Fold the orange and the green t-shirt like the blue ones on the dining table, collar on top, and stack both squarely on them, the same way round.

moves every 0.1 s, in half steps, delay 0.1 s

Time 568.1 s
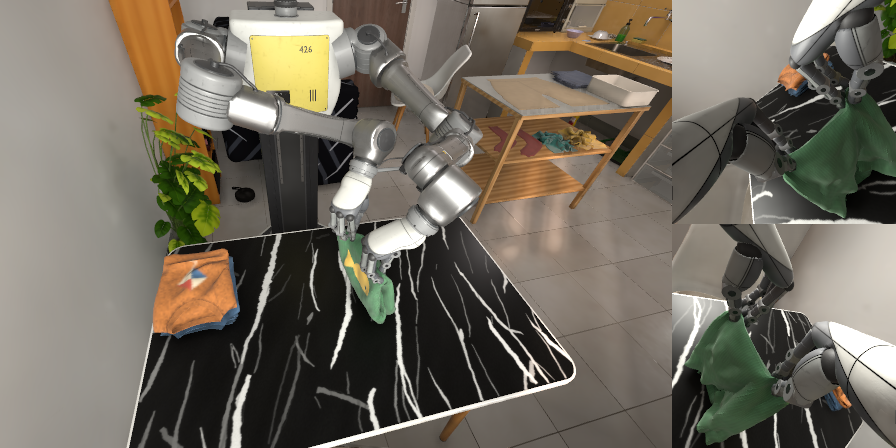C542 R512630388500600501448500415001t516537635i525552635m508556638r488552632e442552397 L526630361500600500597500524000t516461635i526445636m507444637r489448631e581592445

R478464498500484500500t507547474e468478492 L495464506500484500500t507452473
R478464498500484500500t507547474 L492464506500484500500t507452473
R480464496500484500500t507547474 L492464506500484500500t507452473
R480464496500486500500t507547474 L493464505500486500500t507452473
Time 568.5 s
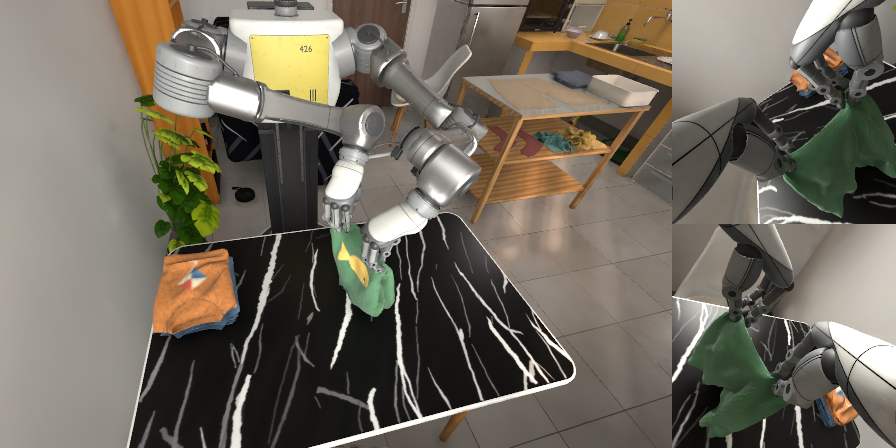C542 R508623387500600500457500410001t516537635i525552635m508556638r488552632e435546395 L525623362500600500594500534000t517461635i526445636m507444637r489448631e583589447

R475468495500486500500t507547474 L491468505500486500500t507452473
R472474493500486500500t507547474 L483472502500486500500t507453473
R468478489500486500500t507547474 L477476499500486500500t507453473
R466480488500486500500t507547474 L476480498500486500500t507453473
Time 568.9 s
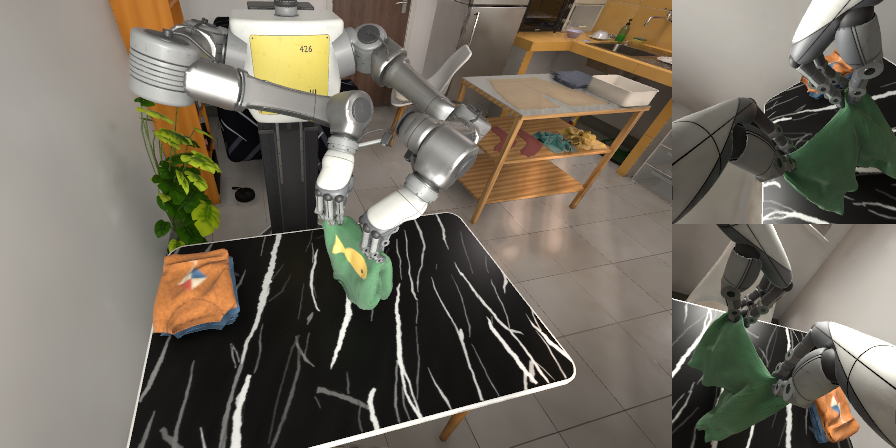C542 R503616385500600500469500405001t516537635i525552635m508556638r488552632e427541394 L523616363500600500589500546000t517461635i526445636m507445637r489448631e585587447

R465480489502486501500t507547474 L474480500498488499500t507454474
R466480488500486500500t507547474 L474480500498488499500t507454474
R466480488500486500500t507547474 L474480500500486500500t507454474
R465480489500486500500t507547474 L477480499500486500500t507454474
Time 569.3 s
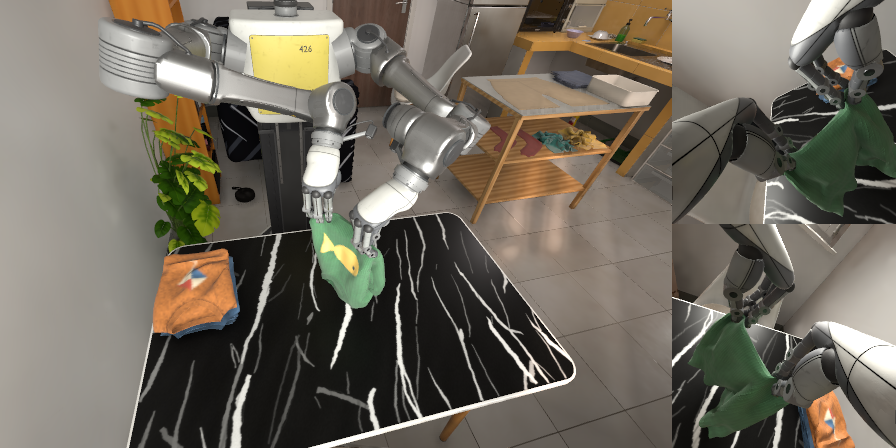C542 R496611382500600500479500402001t516537635i525552635m508556638r488552632e416538394 L518612362501600500584500554000t517460635i526445636m506445637r489448631e583586445

R466480488500488500500t507547474e453484503 L477480499500486500500t507454474
R466480488500488500500t507547474 L476478498500488500500t507454474
R468480489500486500500t507547474 L476478498500488500500t507454474
R468480489500486500500t507547474e446508503 L477480499498486499500t507454474
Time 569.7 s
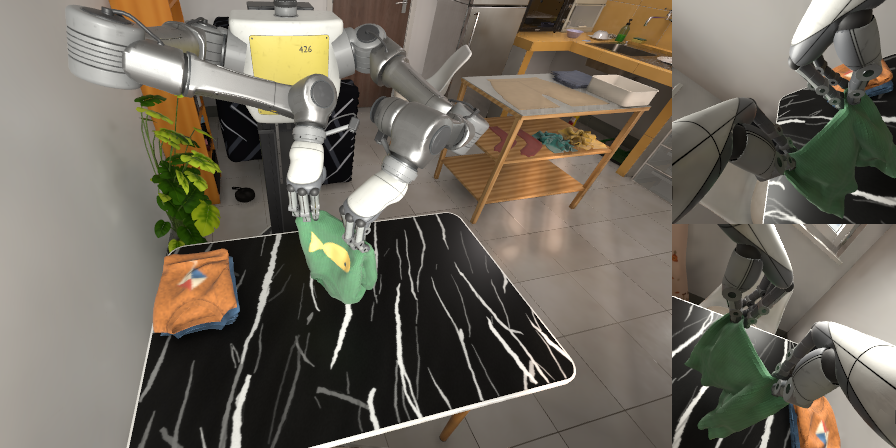C542 R489608379499600500489500401001t516537635i525552635m508556638r488552632e406535394 L513607361500600501578499563000t517460635i526445636m506445637r489448631e581585443

R466480488500486500500t507547474 L476482501498486499500t507454474
R466480488500486500500t507547474 L477480499500486500500t507454474
R474482491500490500500t507547474 L483482499500490500500t507454474
Rt507547474 Lt507454474
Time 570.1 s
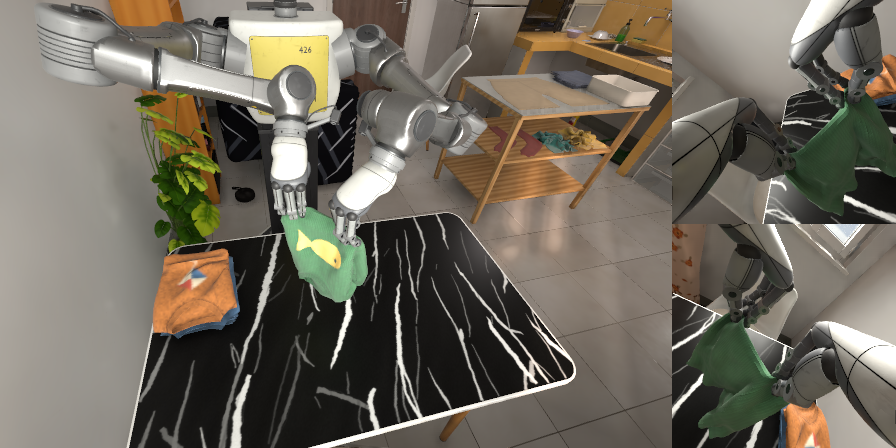C542 R482604376500600500500500400001t516537635i525552635m508556638r488552632e395535396 L508604361500600500571500571000t517459635i526445636m506445637r489448631e579584441

Rt507547474 Lt507454474
Rt507547474 Lt507454474
Rt507547474 L500498503t507454474
Rt507547474 Lt507454474
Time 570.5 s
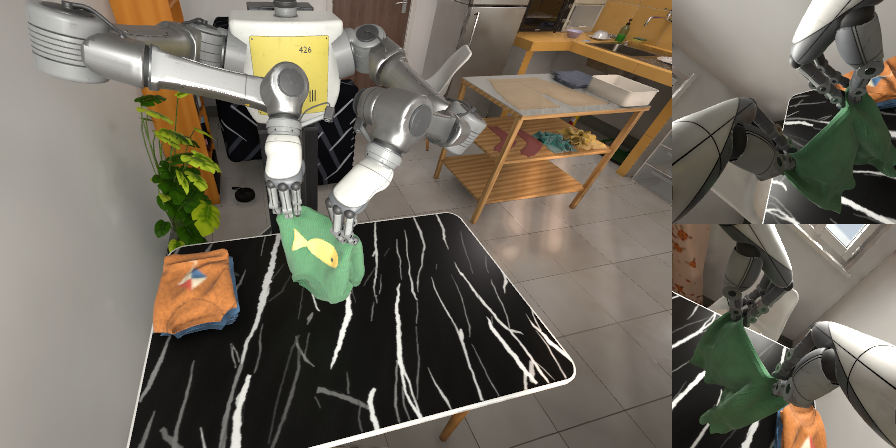C542 R481603376499600500501500400001t516537635i525552635m508556638r488552632e392534396 L507603361500600500569500572000t517459635i527445636m506445637r489448631e578584440

Rt507547474 Lt507454474
Rt507547474 Lt507454474
Rt507547474 Lt507454474
Rt507547474 Lt507454474
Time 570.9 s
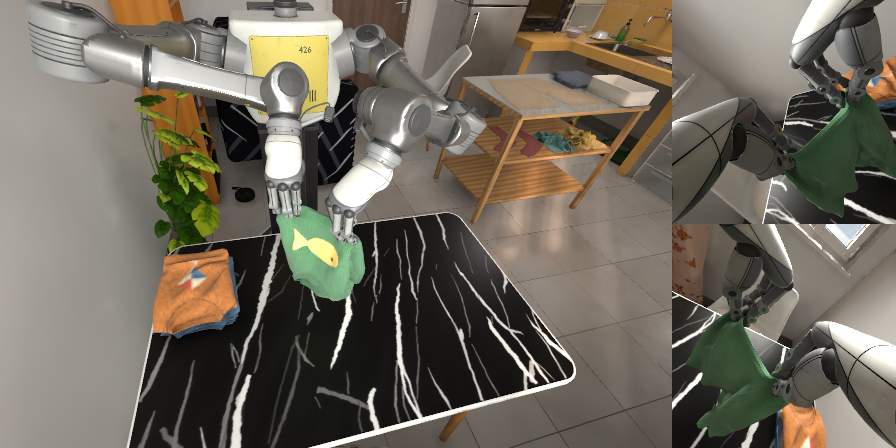C542 R481603376499600500501500400001t516537635i525552635m508556638r488552632e393534396 L507603361500600500570500572000t517459635i527445636m506445637r489448631e578584440

Rt507547474 Lt507454474
Rt507547474 Lt507454474
Rt507547474 Lt507454474
Rt507547474 Lt507454474
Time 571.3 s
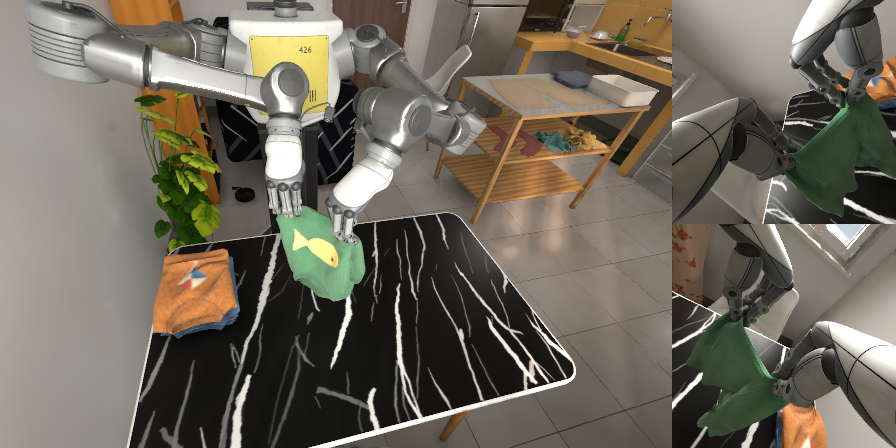C542 R481603376499600500501500400001t516537635i525552635m508556638r488552632e393534396 L507603361500600500570500572000t517459635i527445636m506445637r489448631e578584440

Rt507547474 Lt507454474
Rt507547474 Lt507454474
Rt507547474 Lt507454474
Rt507547474 Lt507454474
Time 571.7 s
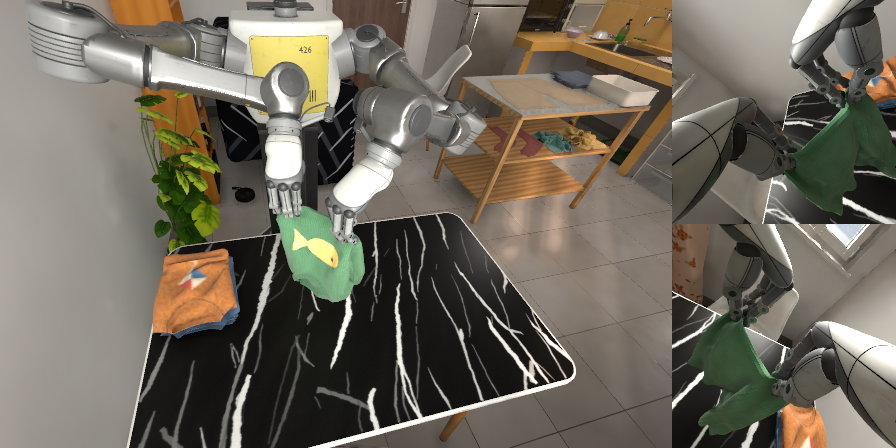C542 R481603376499600500501500400001t516537635i525552635m508556638r488552632e393534396 L507603361500600500570500572000t517459635i527445636m506445637r489448631e578584440

Rt507547474 Lt507454474
Rt507547474 Lt507454474
Rt507547474 Lt507454474
R493496499500498500500t507547474 L494498501499498502500t507454474
R476494491498492499500t507547474 L481496498497492500500t507454474
R464494484497488500500t507547474 L468492497497486500500t507454474
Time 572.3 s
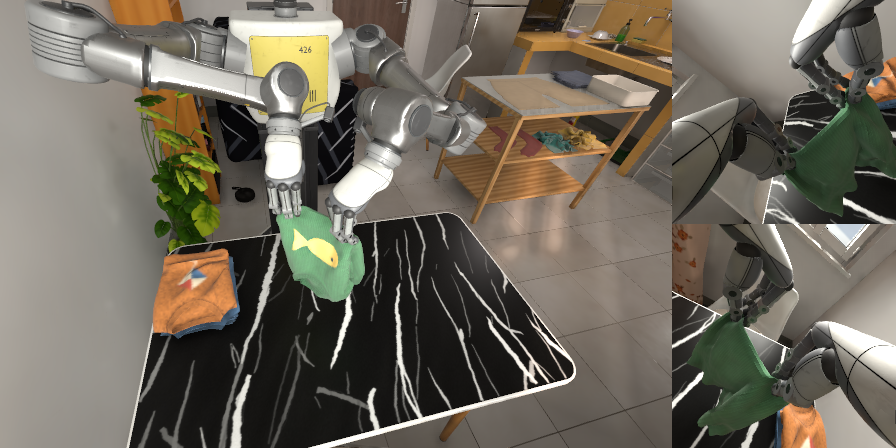C542 R480603376499600500502500400001t516537635i525552635m508556638r488552632e392534396 L507603361500600500569500572000t517459635i527445636m506445637r489448631e578584440

R457494480497486500500t507547474 L464490496497484500500t507454474
R458494481497486500500t507547474 L464492496496486502500t507454474
R460492483497486500500t507547474 L465494495496486502500t507454474
R461492481497486500500t507547474e454494519 L468492495494486501500t507454474
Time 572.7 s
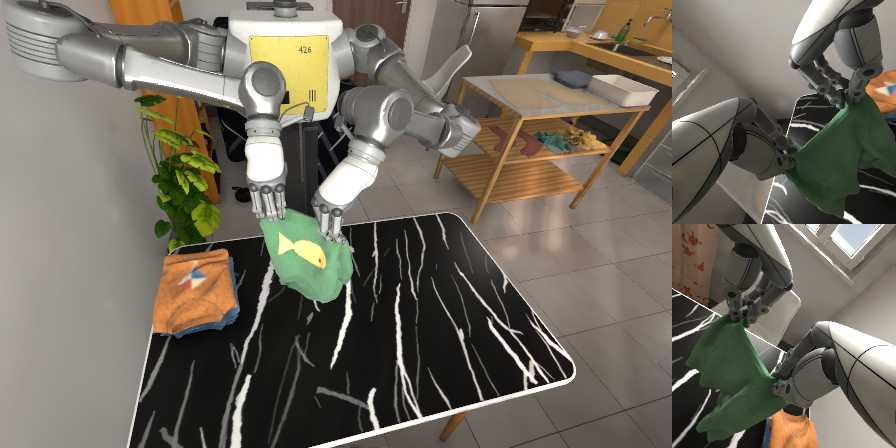C542 R472602371499600498511498401001t516537635i525552635m508556638r488552632e381535399 L500601359499600498561502579000t517459635i527445636m506445637r489448631e574585438

R461492481496486502500t507547474e454496519 L467492496496486499500t507454474
R461492481496486502500t507547474e454502519 L467492496497484500500t507454474
R461492481497486500500t507547474e452506520 L467492496496484502500t507454474
R460492480497486500500t507547474e455502523 L467492496496486502500t507454474
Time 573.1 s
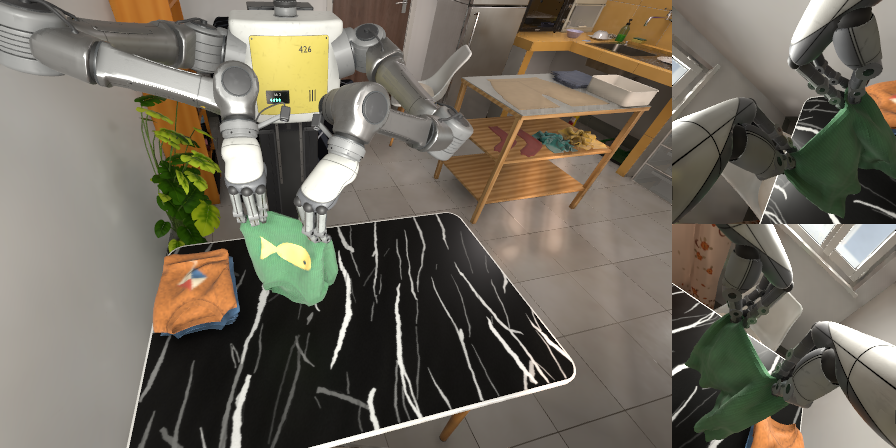C542 R464600367498600496522496402001t516537635i525552635m508556638r488552632e370534403 L492600358499600495552504585000t517459635i527445636m506445637r489448631e568585434

R461492481497486500500t507547474e458502523 L467494496496486502500t507454474
R463492482496488499500t507547474e461502522 L467492496496486502500t507454474
R463492482494488501500t507547474 L467492496496486502500t507455474
R461494481496486502500t507547474 L467492496494486501500t507455474
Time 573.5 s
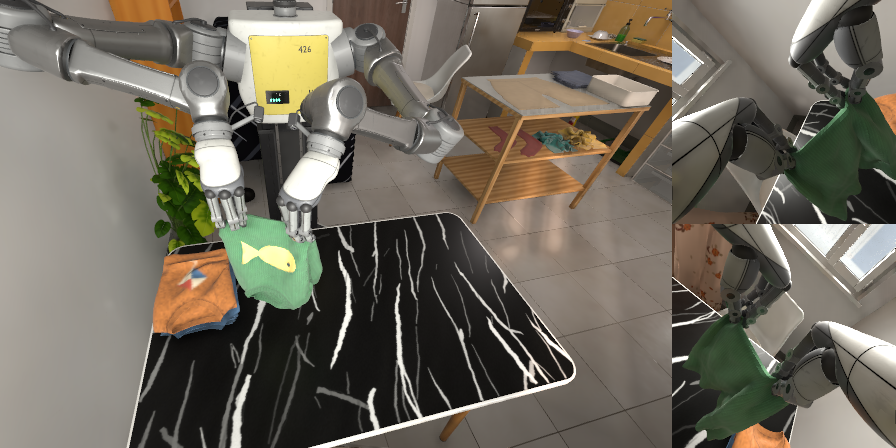C542 R455599362499600493531494405001t516537635i525552635m508556638r488552632e361534409 L485599356498600493542507590000t517459635i527445636m506445637r489448631e562586431

R462496480494486501500t507547474 L467496493493486499500t507455474
R464496478493486499500t507547474 L465498492493486499500t507455474
R464498478493486499500t507547474 L465498492493486499500t507455474
R464498478493488499500t507547474 L465498492491488498500t507455474
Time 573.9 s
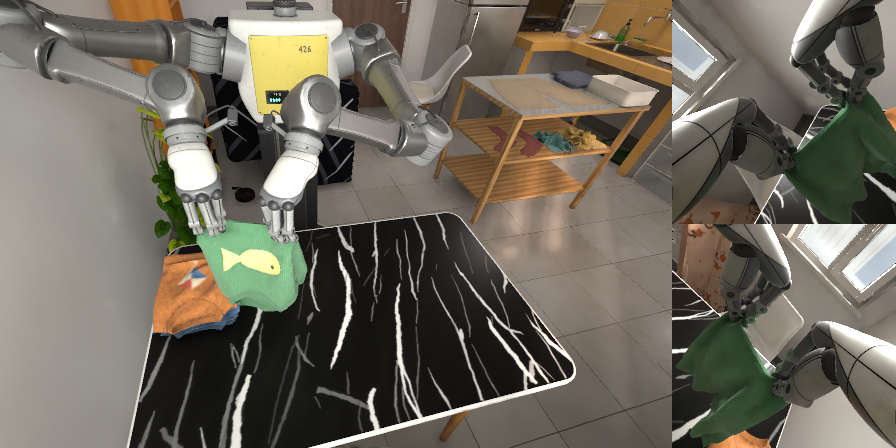C542 R447598357499599489541490409000t516537635i525552635m508556638r488552632e353535414 L477598354499599488532511594000t517459635i527445636m506445637r489448631e554586428

R465496476491488498500t507547474 L465498492491488498500t507455474
R467498478491486498500t507547474 L465498492492488501500t507455474
R464498478493486499500t507547474 L464498494492488501500t507455474
R464498478493488499500t507547474 L465498492490486500500t507455474
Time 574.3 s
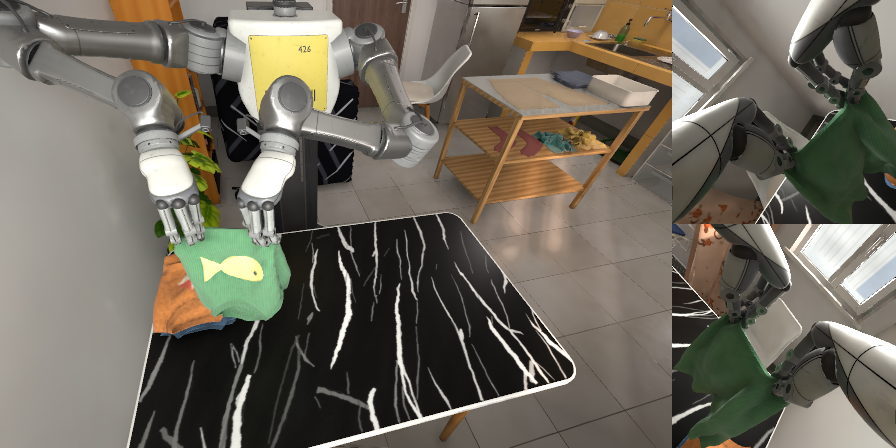C542 R439598351501599483550485415000t516538635i525553635m508556638r488552632e346536420 L469598351501599483523516596000t517459635i527445636m506445637r489448631e546586426

R465498479493488499500t507547474e482498519 L465498492491486498500t507455474
R464498478492488501500t507547474 L465498492493488499500t507455474
R465496476490486500500t507547474 L465498492492488501500t507455474
R465498476491486498500t507547474 L464498491490488500500t507455474
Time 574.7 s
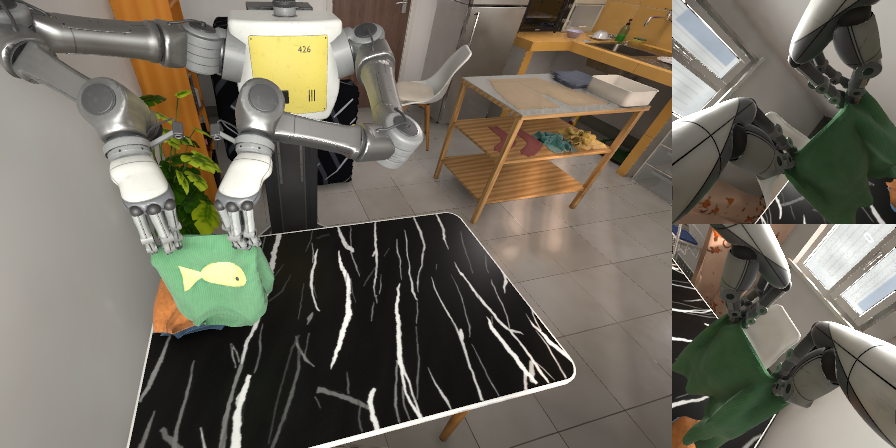C542 R431598345503598478558481421000t516538634i525553635m508556638r488552632e341536425 L461598349503597478514522597000t517459635i527445636m506445637r489448631e536586424

R464498478493488499500t507547474 L462498492491488498500t507455474e454488493
R464500478492488501500t507547474 L465500492490488500500t507455474
R469502477488488498500t507547474 L469502490488488498500t507455474
R474506478488490495500t507546474 L473504488487490497500t507455474
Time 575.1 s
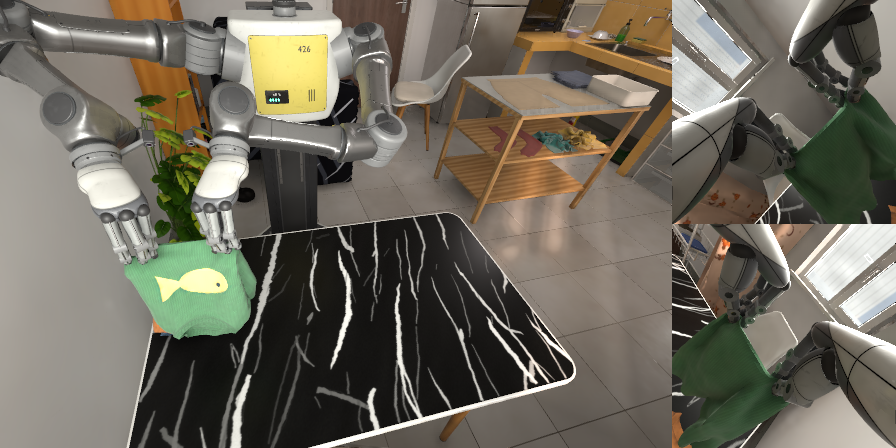C542 R422598339506596473565476428000t516538634i525553635m508556638r488552632e338536428 L452598346506596472505528596000t517459635i527445636m506445637r489448631e527585423

R477508478485492496500t507546474 L476508488487490497500t507455474
R479510478485492496500t507546474 L476510488484490497500t507455474
R481510476485490496500t507546474 L477510487483492496500t507455474
R482508480485492496500t507546474 L483508489485494496500t507455474
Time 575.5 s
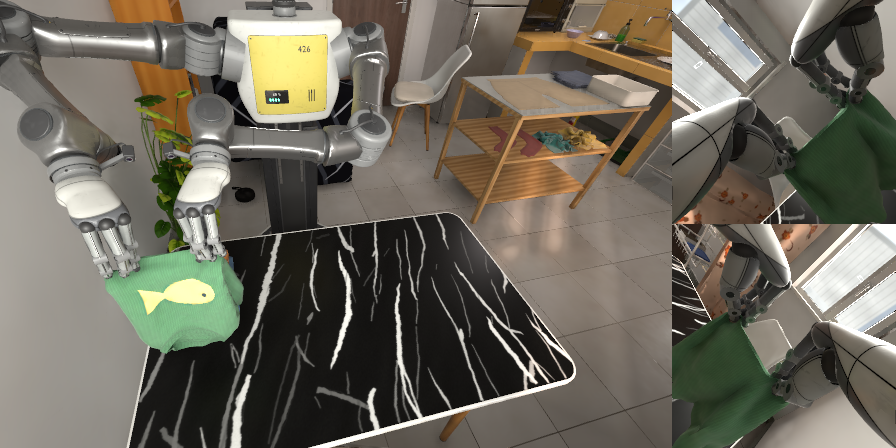C542 R418600334510593465569468435000t516538634i525553635m508556638r488552632e335540430 L447600343510593465499535593000t517459635i527445636m506445637r489448631e518585423

R491504492t507546474 L493504496t507455474
Rt507546474 Lt507455474
Rt507546474 Lt507455474
R503496503t507546474 Lt507455474
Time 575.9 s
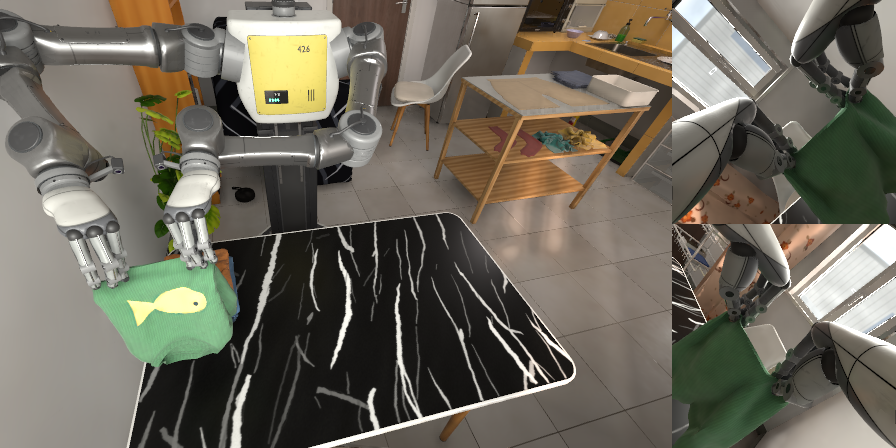C542 R415602331514590459571462440000t516538634i525553635m509556638r488552632e334545431 L444602340514590458496543590000t517458635i527445636m506445637r489448631e515585424

Rt507546474 Lt507455474
Rt507546474 Lt507455474
Rt507546474 Lt507455474
Rt507546474 Lt507455474
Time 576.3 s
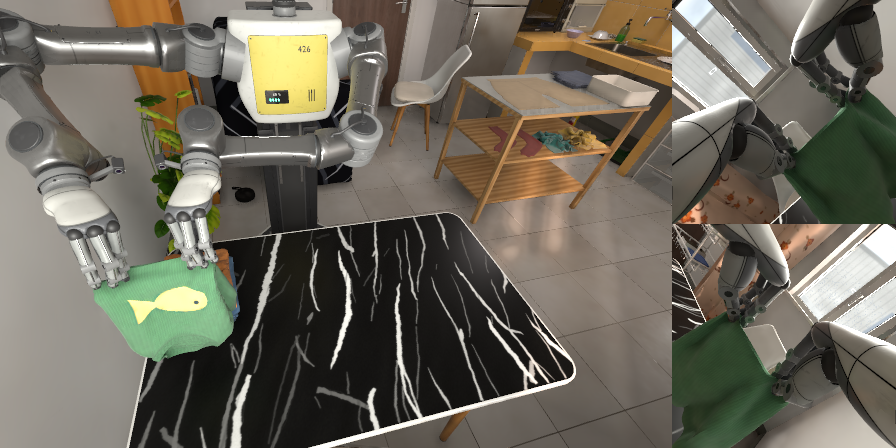C542 R415602330514590459570462440000t516538634i525553635m509556638r488552632e334545431 L444602340514590458496543590000t517458635i527445636m506445637r489448631e515585424

Rt507546474 Lt507455474
Rt507546474 Lt507455474
Rt507546474 Lt507455474
Rt507546474 Lt507455474
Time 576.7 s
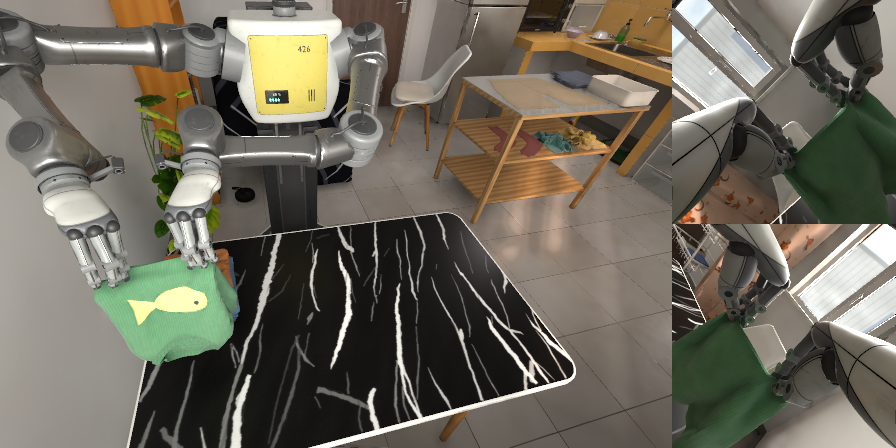C542 R415602330514590459570462440000t516538634i525553635m509556638r488552632e334545431 L444602340514590458496543590000t517458635i527445636m506445637r489448631e515585424

Rt507546474 Lt507455474
Rt507546474 Lt507455474
Rt507546474 Lt507455474
Rt507546474 Lt507455474
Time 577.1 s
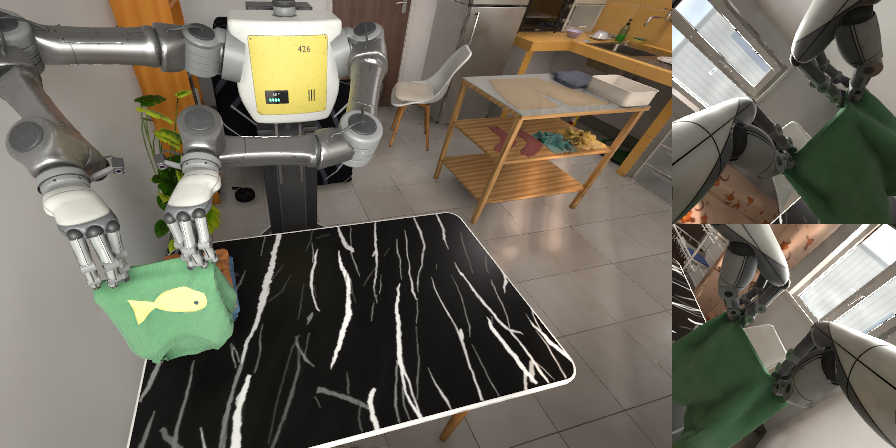C542 R415602330514590459570462440000t516538634i525553635m509556638r488552632e334545431 L444602340514590458496543590000t517458635i527445636m506445637r489448631e515585424

Rt507546474 Lt507455474
Rt507546474 Lt507455474
Rt507546474 Lt507455474
Rt507546474 Lt507455474
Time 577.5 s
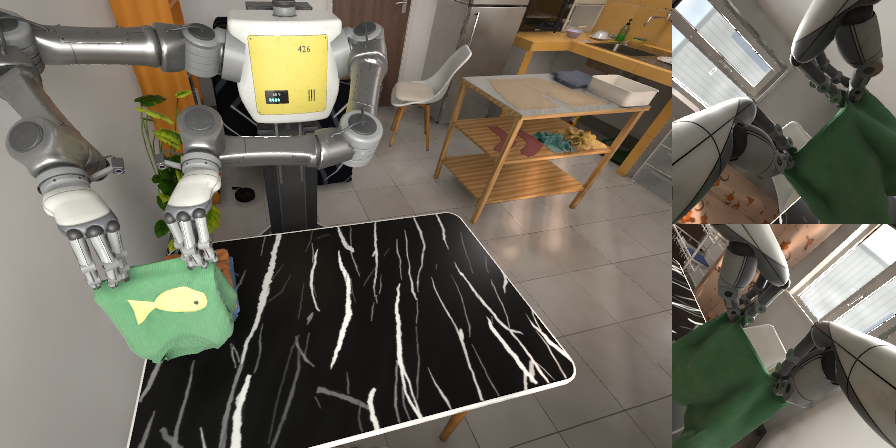C542 R415602330514590459570462440000t516538634i525553635m509556638r488552632e334545431 L444602340514590458496543590000t517458635i527445636m506445637r489448631e515585424

Rt507546474 Lt507455474
Rt507546474 Lt507455474
Rt507546474 Lt507455474
Rt507546474 Lt507455474
Rt507546474 Lt507455474
Rt507546474 Lt507455474
Rt507546474 Lt507455474
Rt507546474 Lt507455474
Rt507546474 Lt507455474
Rt507546474 Lt507455474
Rt507546474 Lt507455474
Rt507546474 Lt507455474
Rt507546474 Lt507455474
Rt507546474 Lt507455474
Rt507546474 Lt507455474
Rt507546474 Lt507455474
Rt507546474 Lt507455474
Rt507546474 Lt507455474
Rt507546474 Lt507455474
Rt507546474 Lt507455474
Rt507546474 Lt507455474
Rt507546474 Lt507455474
Rt507546474 Lt507455474
Rt507546474 Lt507455474
Rt507546474 Lt507455474
Rt507546474 Lt507455474
Rt507546474 Lt507455474
Rt507546474 Lt507455474
Rt507546474 Lt507455474
Rt507546474 Lt507455474
Rt507546474 Lt507455474
Rt507546474 Lt507455474
Rt507546474 Lt507455474
Rt507546474 Lt507455474
Rt507546474 Lt507455474
Rt507546474 Lt507455474
Rt507546474 Lt507455474
Rt507546474 Lt507455474
Rt507546474 Lt507455474
Rt507546474 Lt507455474
Rt507546474 Lt507455474
Rt507546474 Lt507455474
Rt507546474 Lt507455474
R501504506t507546474 L501502506t507455474
R500514510497500500500t507546474 L500512510t507455474
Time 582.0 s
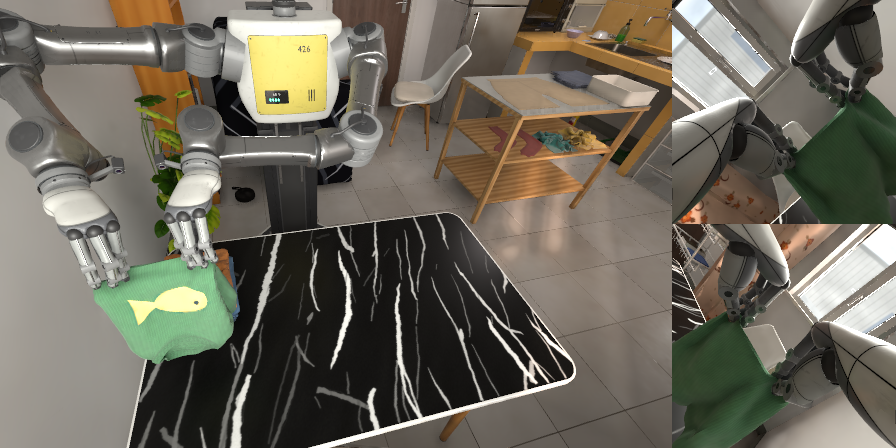C542 R415602330514590459570462440000t516538634i525553635m509556638r488552632e334545431 L444602340514590458496543590000t517458635i527445636m506445637r489448631e515585424

R500522513496500499500t507546474 L500522513497500500500t507455474
R498524512t507546474 L500524513t507455474
R498524512497500497500t507546474 L500524513498498499500t507455474e499506502
R500524513t507546474 L500522513498498499500t507455474e501496498
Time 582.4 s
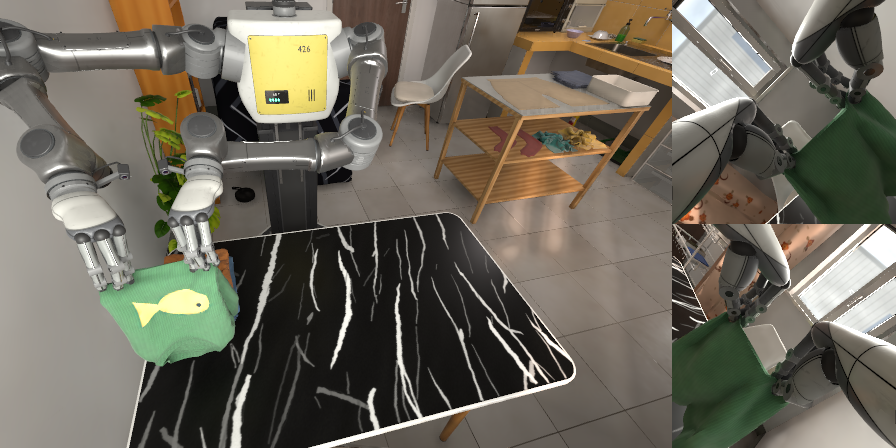C542 R414606332514589457570461441000t516538634i525553635m509556638r488552632e332550432 L444606342514589457496544590000t517458635i527445636m506445637r489448631e515589425

R499522514497502497500t507546474 L500520513496500499500t507455474e506498499
R499520514t507546474 L499520514t507455474e503500500
R496520517497500500500t507546474 L498520519498500499500t507455474e499504502
R495518519496500499500t507546475 L496516520498500499500t507455474e497508503
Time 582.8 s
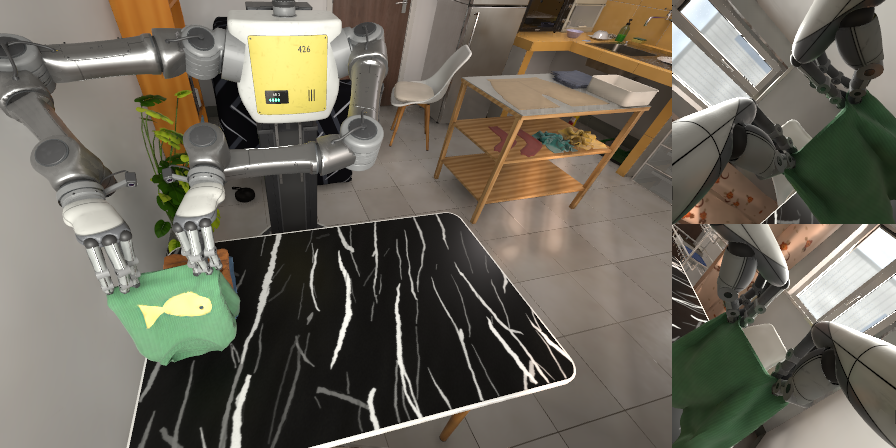C542 R414611334515588455569458441000t516538634i525553635m509556638r488552632e330557434 L443611344515588455496546589000t517458635i527445636m506445637r489448631e517589425

R495518522496500499500t507546475 L495516522497500500500t507455474
R494516523496500499500t507546475 L497516523496500499500t507455474
R494512523t507546475 L497514523t507455474
R493510525496498499500t507546475 L495510525498500499500t507455474
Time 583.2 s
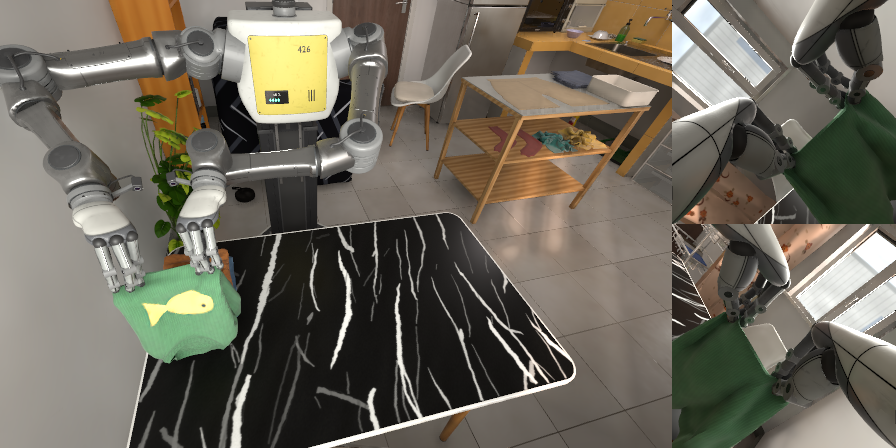C542 R413615338515587453568457441000t517538634i525553635m509556638r488552632e328564438 L442615348515587453496548588000t517458635i527445636m506445637r489448631e517591425

R494508526t507546475 L494506526497500497500t507455474
R493506528497500500500t507546475 L493504528t507455474
R491504526496500499500t507546474 L493504528497500500500t507455474e496502502
R493504528t507546474 L494504529497500500500t507455474e498496499
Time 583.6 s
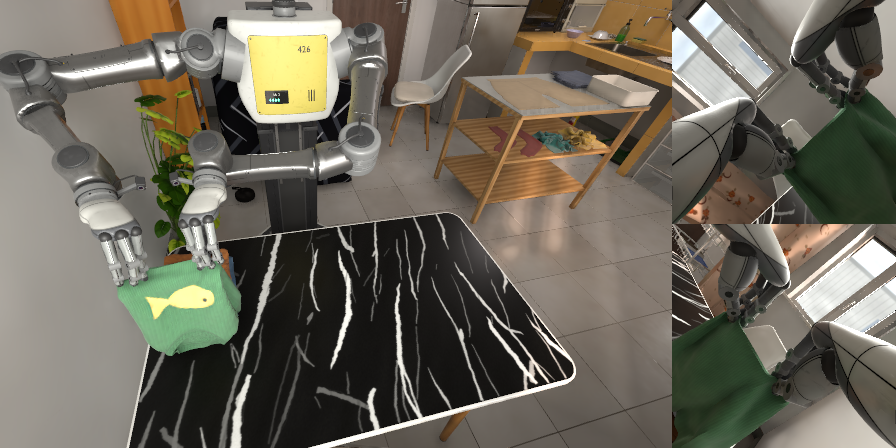C542 R411617343516586451569455443000t517539634i526554636m509556638r488552632e325567443 L440617352516586451497550587000t517458635i527445636m506445637r489448631e516594427

R495504522498500499500t507546474 L497504523t507455474e497494497
Rt507546474 Lt507455474
Rt507546474 L502498504t507455474
Rt507546474 L500498503498500499500t507455474
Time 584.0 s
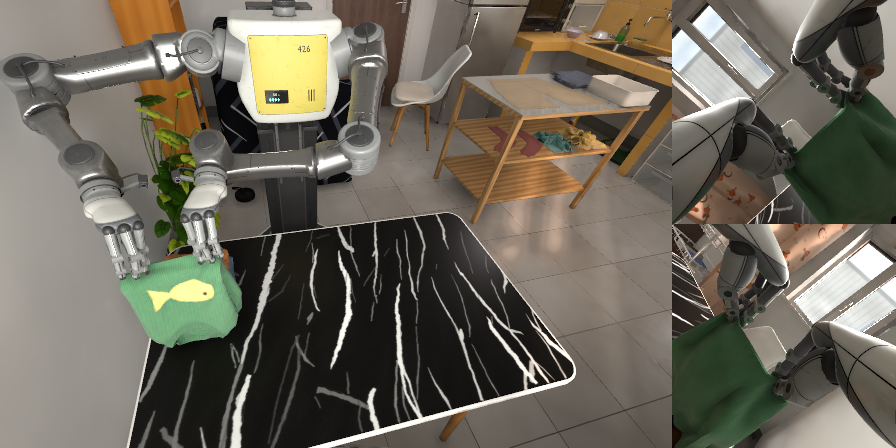C542 R410618347517585450568453444000t517539634i526554636m509556638r488552632e323570447 L439618357516585450497551586000t517458635i527445636m506445637r489448631e517593426

Rt507546474 Lt507455474
Rt507546474 L502496504t507455474
Rt507546474 Lt507455474
Rt507546474 Lt507455474
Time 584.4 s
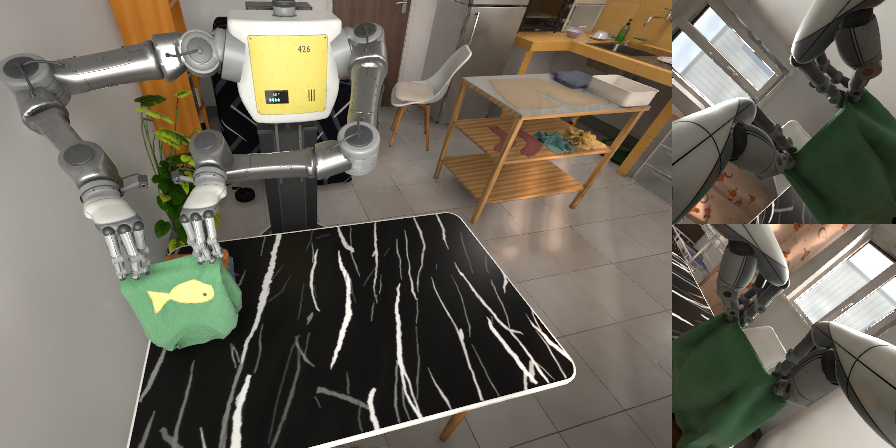C542 R410619347517585450568453444000t517539634i526554636m509556638r488552632e323570447 L439618357517585450497552586000t517458635i527445636m506445637r489448631e516593426

Rt507546474 Lt507455474
Rt507546474 Lt507455474
Rt507546474 Lt507455474
Rt507546474 Lt507455474
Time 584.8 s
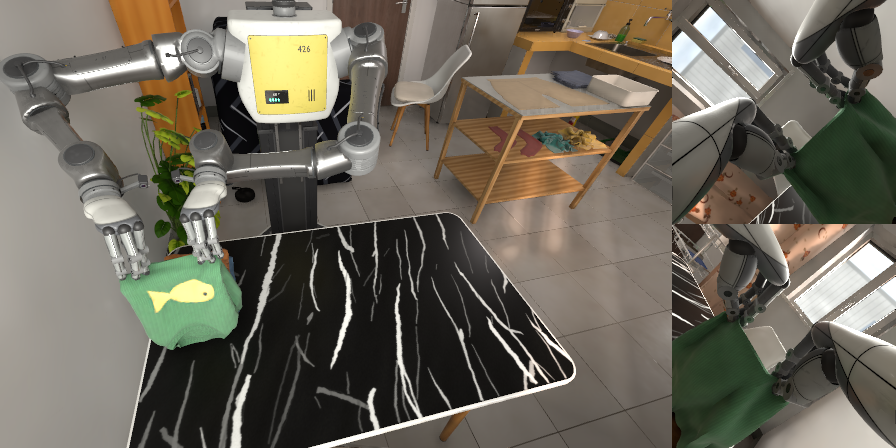C542 R410619347517585450568453444000t517539634i526554636m509556638r488552632e323570447 L439618357516585450497551586000t517458635i527445636m506445637r489448631e516593426

Rt507546474 Lt507455474
Rt507546474 Lt507455474
Rt507546474 Lt507455474
Rt507546474 Lt507455474
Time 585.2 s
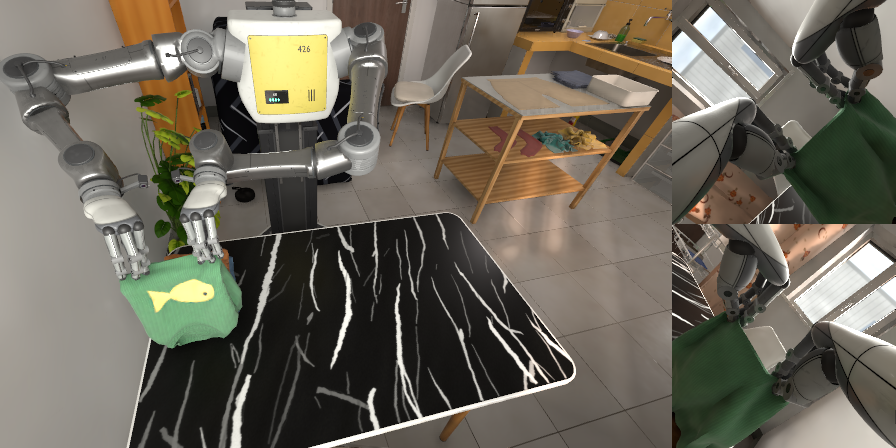C542 R410619347517585450568453444000t517539634i526554636m509556638r488552632e323570447 L439618357516585450497551586000t517458635i527445636m506445637r489448631e516593426

Rt507546474 Lt507455474
Rt507546474 Lt507455474
Rt507546474 Lt507455474
Rt507546474 Lt507455474
Rt507546474 Lt507455474
Rt507546474 Lt507455474
Rt507546474 Lt507455474
Rt507546474 Lt507455474
Rt507546474 Lt507455474
Rt507546474 Lt507455474
Rt507546474 Lt507455474
Rt507546474 Lt507455474
Rt507546474 Lt507455474
Rt507546474 Lt507455474
Rt507546474 Lt507455474
Rt507546474 Lt507455474
Rt507546474 Lt507455474
Rt507546474 Lt507455474
Rt507546474 Lt507455474
Rt507546474 Lt507455474
Rt507546474 Lt507455474
Rt507546474 Lt507455474
Rt507546474 Lt507455474
Rt507546474 Lt507455474
Rt507546474 Lt507455474
Rt507546474 Lt507455474
Rt507546474 Lt507455474
R501498506t507546474 Lt507455474
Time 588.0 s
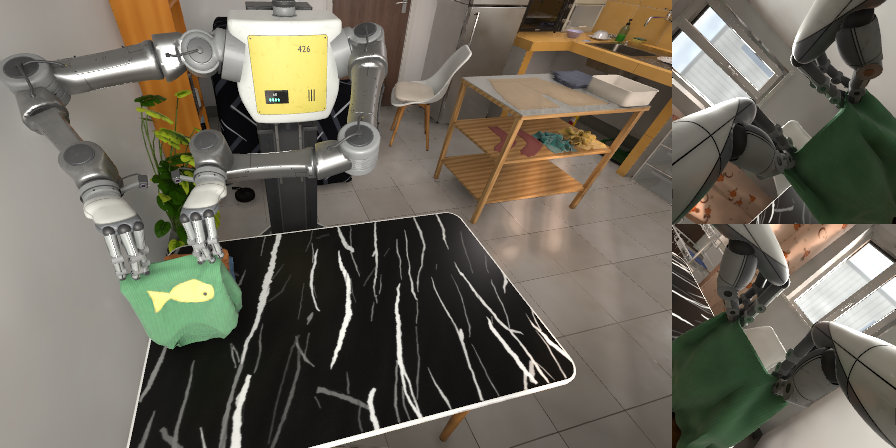C542 R410619347517585450568453444000t517539634i526554636m509556638r488552632e323570447 L439618357516585450497551586000t517458635i527445636m506445637r489448631e516593426

R497500513t507546474 L498502512t507455474e496496499
R494504521497500500500t507546474 L495504522t507455474e494494498
R493506525t507546474 L494506526t507455474e493492496
R493508525t507546474 L494506526498500499500t507455474e495490496
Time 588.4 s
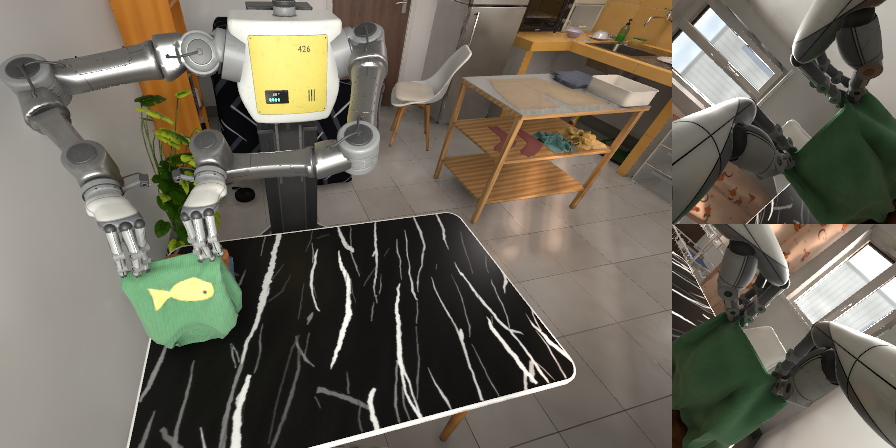C542 R409620350517584449568453444000t517539634i526554636m509556638r488552632e322571449 L438619360516585449497552586000t517458635i527445636m506445637r489448631e516593426

R493506525498500499500t507546474 L495506525t507455474e493490496
R494506526t507546474 L495508525498500499500t506455474e491492498
R494508526t507546474 L494508526t506455474e491492498
R494510526497500500500t507546474 L493506528497500500500t506455474e490490497
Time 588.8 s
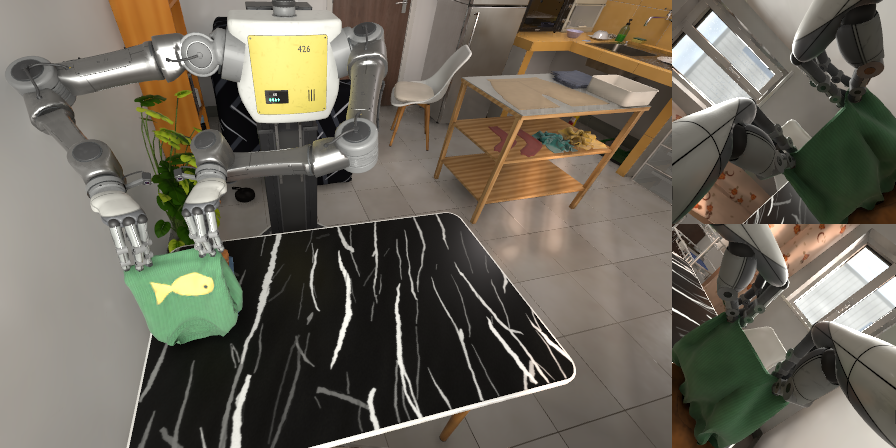C542 R407621355517584448568452444000t517539634i526554636m509556638r488552632e320573454 L436622365517584448498553585000t517458635i527445636m506445637r489448631e516591425

R493508525t507546474 L493506525t506455474e490490497
R493508525t507546474 L494508523t506455474e488492498
R493508525t507546474 L495508525t506455474e488492498
R494510523497500500500t507546474 L495510525498500499500t506455474e486492499
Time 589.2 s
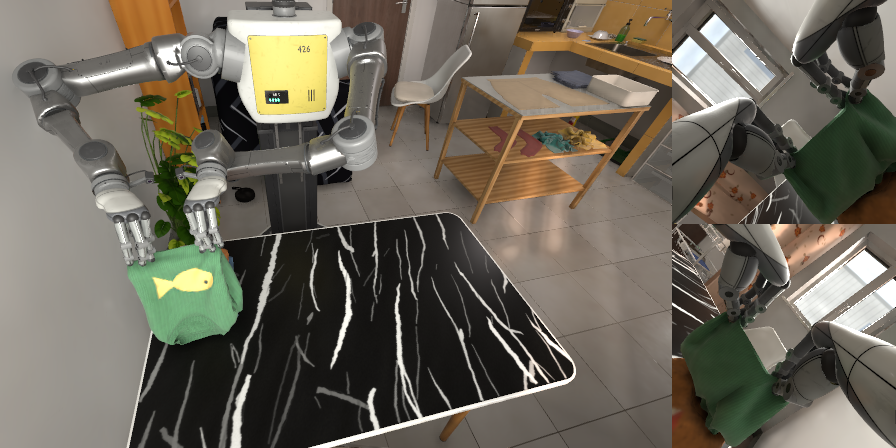C542 R405623359517583447567451445000t517539634i526554636m509556638r488552632e319576459 L435623369517583447498554584000t517458635i527445636m506445637r489448631e514589425

R494512523t507546474 L495512525t506455474e487506503
R495514522t507546474 L495514522t506455474e491520508
R495514522t507546474 L496514520t506455474e490524510
R494514521t507546474 L496514520t506455474e491518508
